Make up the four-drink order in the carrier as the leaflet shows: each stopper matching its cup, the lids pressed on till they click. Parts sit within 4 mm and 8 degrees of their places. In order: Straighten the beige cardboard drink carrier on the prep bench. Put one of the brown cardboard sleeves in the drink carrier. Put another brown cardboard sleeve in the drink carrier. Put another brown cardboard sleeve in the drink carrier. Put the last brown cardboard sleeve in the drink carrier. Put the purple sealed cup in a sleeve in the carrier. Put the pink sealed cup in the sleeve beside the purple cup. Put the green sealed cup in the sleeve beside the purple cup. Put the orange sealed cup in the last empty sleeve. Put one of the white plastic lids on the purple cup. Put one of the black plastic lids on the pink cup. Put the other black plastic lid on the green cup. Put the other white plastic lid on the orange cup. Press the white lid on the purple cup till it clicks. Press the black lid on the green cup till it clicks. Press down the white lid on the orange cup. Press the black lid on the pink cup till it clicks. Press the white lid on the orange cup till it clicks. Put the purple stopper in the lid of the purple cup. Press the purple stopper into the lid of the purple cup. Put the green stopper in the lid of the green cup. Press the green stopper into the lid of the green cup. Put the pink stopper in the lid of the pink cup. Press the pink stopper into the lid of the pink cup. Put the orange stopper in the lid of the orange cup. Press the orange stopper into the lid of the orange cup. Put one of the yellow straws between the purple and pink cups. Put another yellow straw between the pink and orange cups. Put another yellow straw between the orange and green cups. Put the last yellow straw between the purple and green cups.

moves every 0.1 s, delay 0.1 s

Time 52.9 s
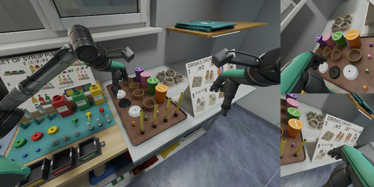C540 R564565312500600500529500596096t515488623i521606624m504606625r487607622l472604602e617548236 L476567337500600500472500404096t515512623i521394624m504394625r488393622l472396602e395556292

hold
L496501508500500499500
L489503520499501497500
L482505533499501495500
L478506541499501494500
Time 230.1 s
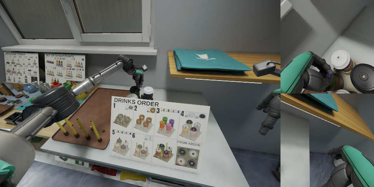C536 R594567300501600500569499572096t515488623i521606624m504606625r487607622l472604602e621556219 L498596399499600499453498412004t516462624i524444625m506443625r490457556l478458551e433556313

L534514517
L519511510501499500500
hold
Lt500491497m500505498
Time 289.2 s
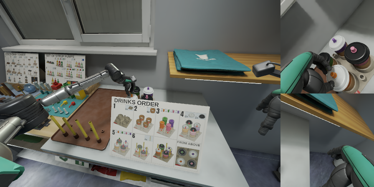C536 R594568300501600500569499572096t515488623i521606624m504606625r487607622l472604602e621556219 L480600384498600502452501413024t515472624i524432625m507434625r490460563l478460557e408558303

L494507497r500500502
L497510499
L500511500r500500501l500500501
L499515499
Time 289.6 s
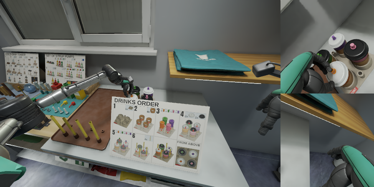C536 R594568300501600500569499572096t515488623i521606624m504606625r487607622l472604602e621556220 L478602383500600501452501412023t515473624i523436625m507434625r490459565l478460558e406559302

L499517500i500497501
L498520499i501495501l501500501
hold
L497519499i501493502
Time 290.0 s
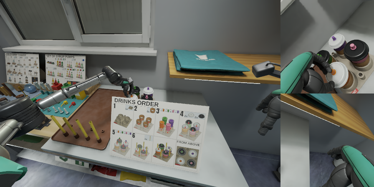C536 R594568301501600501569499572096t515488623i521606624m504606625r487607622l472604602e621556220 L479603384502600502452503413022t515473624i523438623m507434625r490459566l479460559e406560303

Li501492503
hold
L497516499t500498500i501494503m500501500
L497504499i500494502m500502499e500495502
L495490497t501489497i500499501m500506498r500500499l500500498
L485481490498502502500t502481494i499506499m499510496r500500497
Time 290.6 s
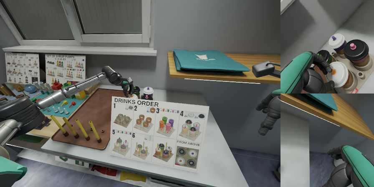C536 R594567301501600501569499572096t515488623i521606624m504606625r487607622l472604602e621556220 L478603383501600501452502413021t515472624i523436624m506435625r490459566l479460559e405559303

L475475481500505501500t502480494i499509498m499509497l500500497
L465480471500509500500t499509503i501499501m500495502r500500502l500500501
L463486467500514500500r500500502
L465491467500517500500r500500502
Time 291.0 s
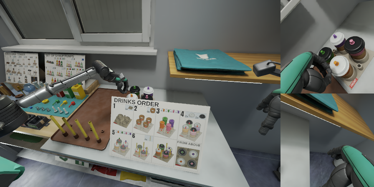C536 R594567300501600500569499572096t515488623i521606624m504606625r487607622l472604602e621556219 L469595376500600500446500416000t517456620i523441624m506443623r490460564l479460557e396554296

L469494468500518501500r500500501
L473495468500518500500i500499500
L476496467499518500500l500501501
L478495467499518500500
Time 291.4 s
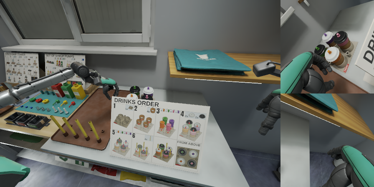C536 R594567300501600500569499572096t515488623i521606624m504606625r487607622l472604602e621556219 L456592363500600501428500431021t515471624i524436625m506435625r490460566l479460559e383548283

L480496465499518500500
L481497463500518500500
L482498460500518500500
L483499456499518500500
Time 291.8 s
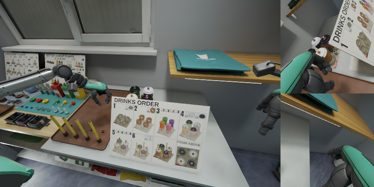C536 R594567300501600500569499572096t515488623i521606624m504606625r487607622l472604602e621556219 L447590349500600501413500451021t515471625i524435625m506435625r490460566l478461560e376541271

L485500453499516500500
L488503457499511501500e493481465
L491507464499506501500e496487471
L495505479499503500500
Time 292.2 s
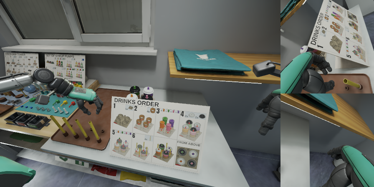C536 R594567300501600500569499572096t515488623i521606624m504606625r487607622l472604602e621556219 L441591331500600501405500470021t515471625i524435625m506435625r490460566l478461560e372532257

hold
L500501499
hold
L500501500500500500500
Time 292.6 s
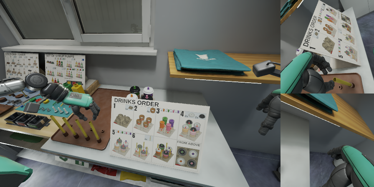C536 R594567300501600500569499572096t515488623i521606624m504606625r487607622l472604602e621556219 L439592325500600500404500472021t515471625i524435625m506435625r490460566l478461560e372530252

L498503498
L496508497
L496515497
L498520499
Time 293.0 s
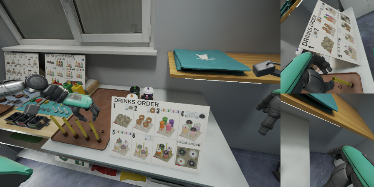C536 R594567300501600500569499572096t515488623i521606624m504606625r487607622l472604602e621556219 L439594325500600500404500472021t515471625i524435625m506435625r490460566l478461560e372530252

L500520500
L500517501
L500510500
hold
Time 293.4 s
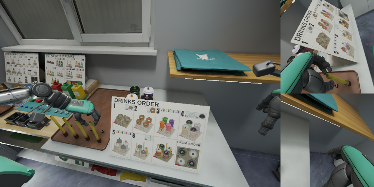C536 R594567300501600500569499572096t515488623i521606624m504606625r487607622l472604602e621556219 L438601324500600500404500472021t515471625i524435625m506435625r490460566l478461560e372530253

hold
hold
Lt500494500i500504500m500505500
L500500500
Li500505500m500505500
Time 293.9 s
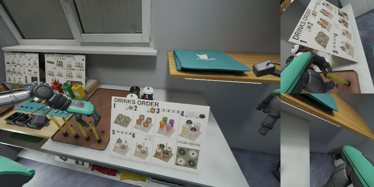C536 R594567300501600500569499572096t515488623i521606624m504606625r487607622l472604602e621556219 L438602324500600500404500472019t515470625i524436625m506436625r490460566l478461560e372531253

Lt500495500i500505500m500505500
Lt500495500i500505500m500505500
Lt500495500i500505500m500505500
Lt500500499i499500500m500503500
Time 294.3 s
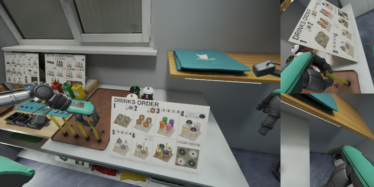C536 R594567300501600500569499572096t515488623i521606624m504606625r487607622l472604602e621556219 L438602324500600500404500472006t515464625i524442626m506443625r490460566l478461560e372531253

Lt500498499i499501499m500500499r500500499l500500499
L500496500
L500490500
L500482500i500501500r500500499l501499499
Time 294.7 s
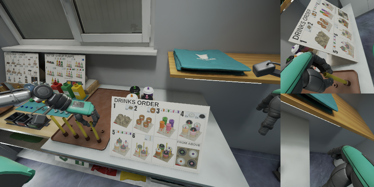C536 R594567300501600500569499572096t515488623i521606624m504606625r487607622l472604602e621556219 L438602324500600500404500472006t515464625i524442625m506444625r490460565l478461559e372530253

L500475499
L503473506498501500500
L507477519496502501500
L511481534494503501500
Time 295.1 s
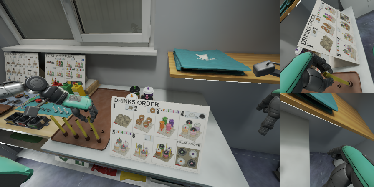C536 R594567300501600500569499572096t515488623i521606624m504606625r487607622l472604602e621556220 L438593325500600499404499472006t515463625i524442626m506443625r490460565l479460558e372530252

L513483546494502501500
L516481550495500500500
L519479548498497499500
L524477543501494499500
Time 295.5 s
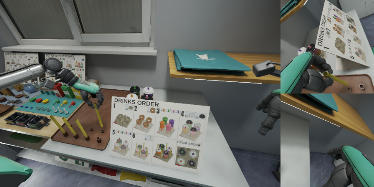C536 R594567300501600500569499572096t515488623i521606624m504606625r487607622l472604602e621556219 L444585341498600492403496475006t515463625i524442626m506443625r490460565l479460558e377541272

L531477539503493499500
L537478534504492499500e526507535
L542479531504492499500e527503532
L544480529503492499500e530500532
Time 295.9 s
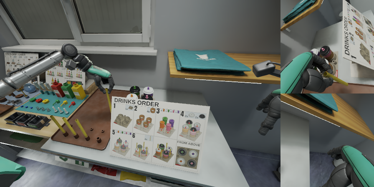C536 R594567300501600500569499572096t515488623i521606624m504606625r487607622l472604602e621556219 L456576358500600493406498467006t515463625i524442626m506443625r490460565l479460558e388548289

L546481528503492499500
L546483527503491499500
L546484528503491499500
L546487529504492498500
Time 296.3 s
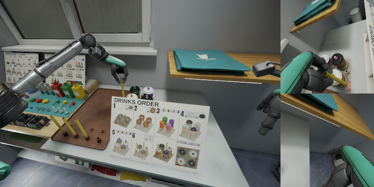C536 R594567300501600500569499572096t515488623i521606624m504606625r487607622l472604602e621556219 L474568370502600497410501456006t515463625i524442626m506443625r490460565l479460558e401548302

L547491530504492498500
L547495530504491497500
L548499529504491496500
L548507526503491496500
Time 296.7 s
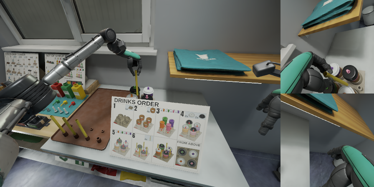C536 R594567300501600500569499572096t515488623i521606624m504606625r487607622l472604602e621556219 L494564382505600501416505446006t515463625i524442626m506443625r490460565l479460558e419546311

L547516523502491497500
L542528518500491499500e536502506
L534540512498491502500e532505504
L522547507498492505500e525508502
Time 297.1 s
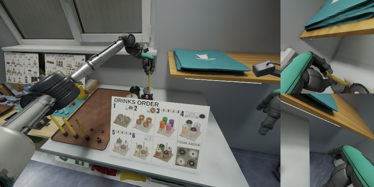C536 R594567300501600500569499572096t515488623i521606624m504606625r487607622l472604602e621556219 L513570391508600503423508437006t515463625i524442626m506443625r490460565l479460558e435546315

L511546505498494507500
L503533503499496505500
L500517501500498503500
L499504500
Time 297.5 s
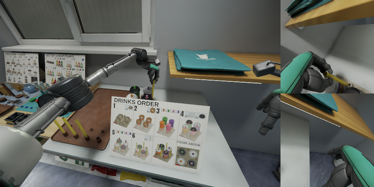C536 R593567300501600500569499572096t515488623i521606624m504606625r487607622l472604602e621556219 L519587393500600500429500430006t515463625i524442626m506443625r490460565l479460558e444549315

hold
hold
L502505500
L503511499
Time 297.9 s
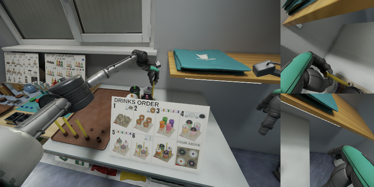C536 R594567300501600500569499572096t515488623i521606624m504606625r487607622l472604602e621556219 L519588393500600500429500429006t515463625i524442626m506443625r490460565l479460558e445549315

L503512499
L501509500
L500505500
hold
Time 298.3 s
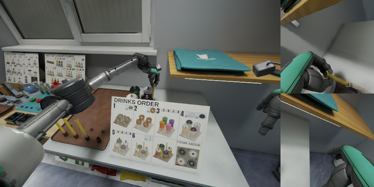C536 R594567300501600500569499572096t515488623i521606624m504606625r487607622l472604602e621556219 L519592393500600500429500430006t515463625i524442626m506443625r490460565l479460558e445551315

hold
L500499499
L501499499
L501499499
hold
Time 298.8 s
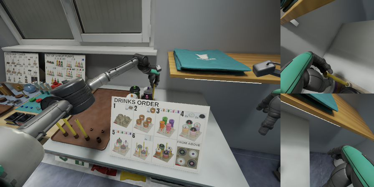C536 R594567300501600500569499572096t515488623i521606624m504606625r487607622l472604602e621556219 L520593392500600500429500429006t515463625i524442626m506443625r490460565l479460558e445551315

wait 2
L500500500
L500501500
L500502499
L500502499
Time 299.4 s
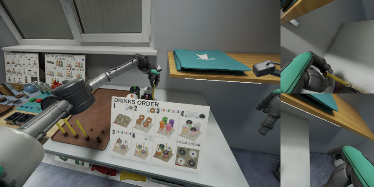C536 R594567300501600500569499572096t515488623i521606624m504606625r487607622l472604602e621556219 L520593392500600500429500430006t515463625i524442626m506443625r490460565l479460558e445551315

L500502500
L499503500
L500504500
L500504500
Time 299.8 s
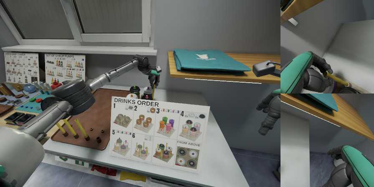C536 R594567300501600500569499572096t515488623i521606624m504606625r487607622l472604602e621556219 L520594392500600500429500430006t515463625i524442626m506443625r490460565l479460558e445552315

hold
hold
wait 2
L498507500
L496514500
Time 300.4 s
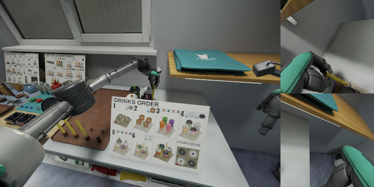C536 R594567300501600500569499572096t515488623i521606624m504606625r487607622l472604602e621556219 L520595392500600500429500430006t515463625i524442626m506443625r490460565l479460558e445552314

L495518500
L496516500
L497511500
hold
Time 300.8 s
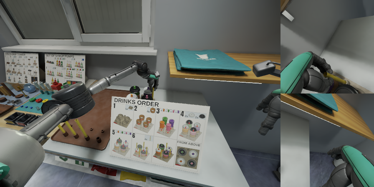C536 R594567300501600500569499572096t515488623i521606624m504606625r487607622l472604602e621556219 L518601392500600500429500430006t515463625i524442626m506443625r490460565l479460558e444555314

hold
hold
Lt500499500i500501500
Lt501500500i500500501
Lt500501500i500499500m500499500
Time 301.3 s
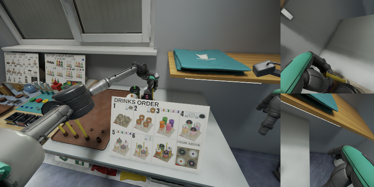C536 R594567300501600500569499572096t515488623i521606624m504606625r487607622l472604602e621556219 L518602392500600500429500430006t515464625i524442626m506443625r490460565l479460558e444556314

Lt500502500i500498500m500498500
Lt500503500i500497499m500497500
Lt500503500i500497500m500496500
Lt500506500i500495500m500494501r500500501l500500501
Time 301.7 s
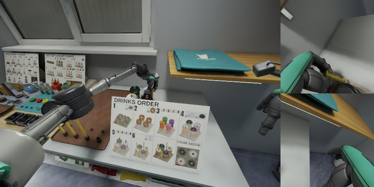C536 R594567300501600500569499572096t515488623i521606624m504606625r487607622l472604602e621556219 L518602392500600500429500430010t515466625i524440626m506441625r490460565l479460558e444556314

hold
Lm500497500
hold
hold
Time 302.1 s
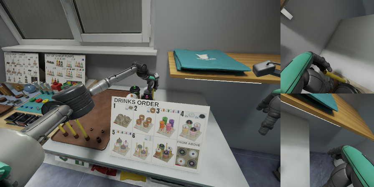C536 R594567300501600500569499572096t515488623i521606624m504606625r487607622l472604602e621556219 L518602392500600500429500430020t515471625i524435626m506436626r490460565l479460559e444556314

hold
L498491500
L495476500
L481469501
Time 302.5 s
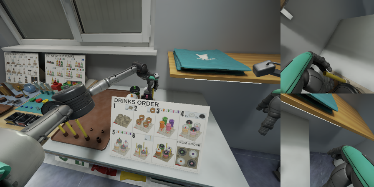C536 R594567300501600500569499572096t515488623i521606624m504606625r487607622l472604602e621556219 L518602392500600500429500430021t515471625i524435626m506435625r490460566l479460559e444556314

L462476502e469491499
L446487503e458496495
L441492501500501500500e456499492
L441495497500502500500e456502489
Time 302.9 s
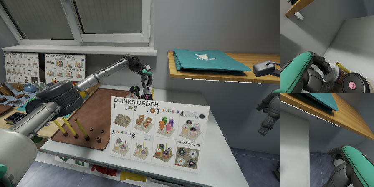C536 R594567300501600500569499572096t515488623i521606624m504606625r487607622l472604602e621556219 L504592393500600501429500429021t515471625i524435626m506435625r490460566l479460559e432552314

L442496494500503500500e457501485
L443497489499504500500
L443495486500504500500
L444497482500504500500
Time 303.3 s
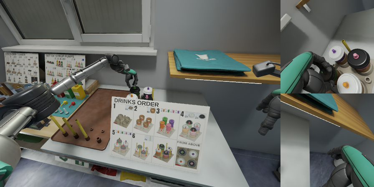C536 R594568300501600500569499572096t515488623i521606624m504606625r487607622l472604602e621556219 L481591391500600500426500432021t515471625i524435626m506435625r490460566l479460559e414553308

L445497478500503500500
L448498473499504500500
L451498469499504500500
L454498464499504500500
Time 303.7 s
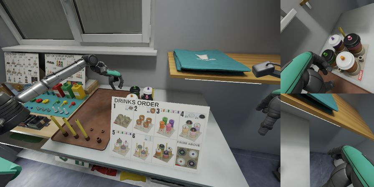C536 R594568300501600500569499572096t515488623i521606624m504606625r487607622l472604602e621556219 L458590383500600501423500436021t515471625i524435626m506435625r490460566l479460559e397553297

L457499461500504501500
L461499457500504501500
L464500454499504500500
L468500452499503500500
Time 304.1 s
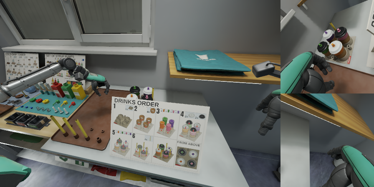C536 R594568300501600500569499572096t515488623i521606624m504606625r487607622l472604602e621556219 L440590367499600501420500440021t515471625i524435626m506435625r490460566l479460559e382547281

L471501450499503500500e480468449
L474501448499503500500e486468447
L476501447e491471445
L480504449499502500500
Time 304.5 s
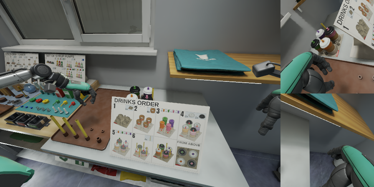C536 R594567300501600500569499572096t515488623i521606624m504606625r487607622l472604602e621556219 L428589347499600501417500444021t515471625i524435626m506435625r490460566l479460559e373534260

L485507455
L490509468
L495505485
hold
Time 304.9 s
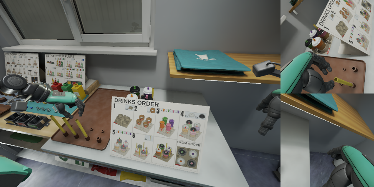C536 R594567300501600500569499572096t515488623i521606624m504606625r487607622l472604602e621556220 L421592329500600501417500445021t515471625i524435626m506435625r490460566l479460559e372525242

hold
hold
hold
L500512500
